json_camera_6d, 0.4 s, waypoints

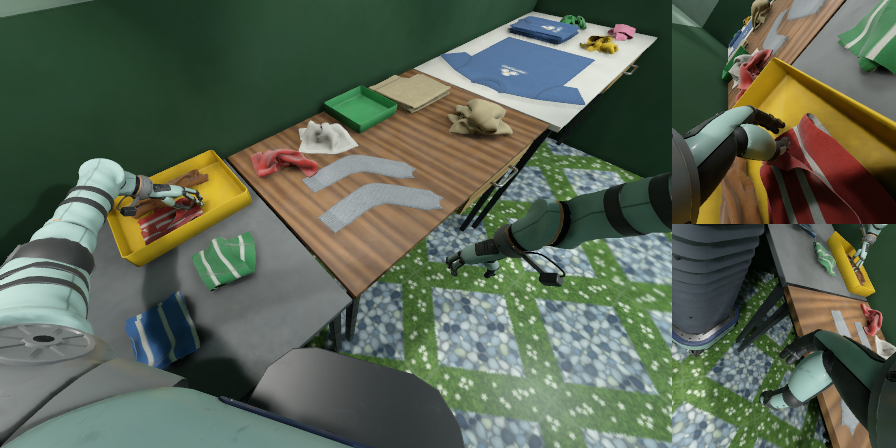R 310 112 562, 25 61 75, -93 -5 36, 53, tips 13 7 104, 18 72 106, 3 72 105. L -460 -43 746, 0 60 80, -77 51 -39, 24, tips 14 -50 98, 18 -86 105, 4 -87 105. Base. Head 14 49. Camera 1383, -2 -58 -81
{"right": {"position": [0.310, 0.112, 0.562], "rotation": [-0.262, 0.788, -0.557, -0.931, -0.054, 0.361], "gripper": 0.053, "thumb": [0.013, 0.007, 0.104], "index": [0.018, 0.072, 0.106], "middle": [0.003, 0.072, 0.105]}, "left": {"position": [-0.460, -0.043, 0.746], "rotation": [0.643, 0.613, -0.459, -0.766, 0.513, -0.388], "gripper": 0.024, "thumb": [0.014, -0.050, 0.098], "index": [0.018, -0.086, 0.105], "middle": [0.004, -0.087, 0.105]}, "base": [0.000, 0.000, 0.000], "head": [0.250, 0.848]}

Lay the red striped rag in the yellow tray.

{"right": {"position": [0.310, 0.112, 0.561], "rotation": [-0.262, 0.789, -0.556, -0.931, -0.055, 0.361], "gripper": 0.053, "thumb": [0.013, 0.006, 0.104], "index": [0.018, 0.072, 0.105], "middle": [0.003, 0.072, 0.105]}, "left": {"position": [-0.439, -0.083, 0.684], "rotation": [0.766, 0.538, -0.351, -0.642, 0.631, -0.435], "gripper": 0.024, "thumb": [0.014, -0.050, 0.098], "index": [0.018, -0.087, 0.105], "middle": [0.004, -0.087, 0.106]}, "base": [0.000, 0.000, 0.000], "head": [0.248, 0.848]}
